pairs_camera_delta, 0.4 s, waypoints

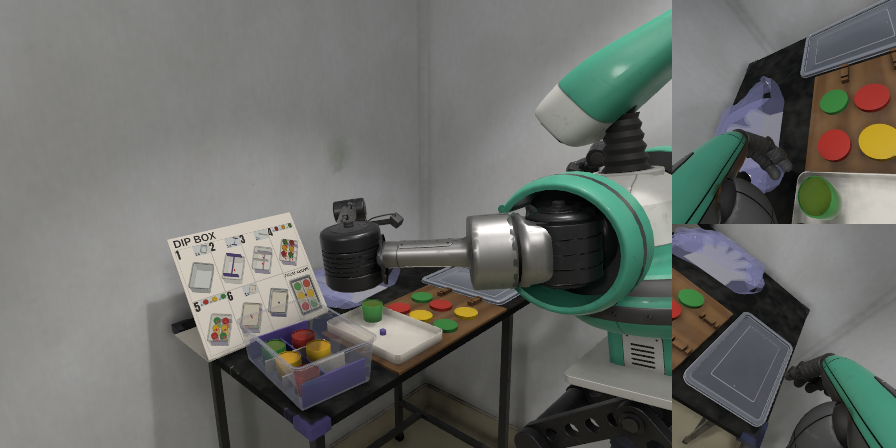R 578 3 1277, 5 97 25, -66 -16 74, 96, tips 15 -12 123, 21 106 124, 4 106 125, -13 107 122, -28 104 102. L 82 135 1184, 5 97 22, -26 23 -94, 52, tips 15 -13 124, 24 -81 125, 6 -81 125, -10 -40 66, -21 -39 59. Base. Camera 1341, -5 -97 -24

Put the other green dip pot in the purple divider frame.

R: position x=+0 y=-1 z=+0 thumb thumb_x=+0 thumb_y=+0 thumb_z=+0 index index_x=+0 index_y=+0 index_z=+0 middle middle_x=+0 middle_y=+0 middle_z=+0 ring ring_x=+0 ring_y=+0 ring_z=+0 little little_x=+0 little_y=+0 little_z=+0 | L: position x=+6 y=-4 z=+13 rotation rx=+0.4 ry=-0.1 rz=+0.1 grip=-1 thumb thumb_x=+0 thumb_y=+0 thumb_z=+0 index index_x=+0 index_y=+0 index_z=+0 middle middle_x=+0 middle_y=+0 middle_z=+0 ring ring_x=+0 ring_y=+0 ring_z=+0 little little_x=+0 little_y=+0 little_z=-1 | base forward=+0 left=+0 turn_left=+0.0
